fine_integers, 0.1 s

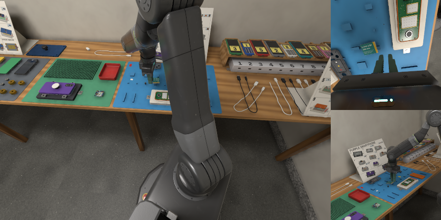R 361 393 57, 0 0 -100, -93 -37 0, 12. Base. Camera -106 38 597, 51 29 -81, 50 -87 0
36109,39325,5743,25955,-17618,21,1229,0,0,0

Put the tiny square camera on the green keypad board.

36510,42618,4262,26389,-17083,85,1229,0,5,1
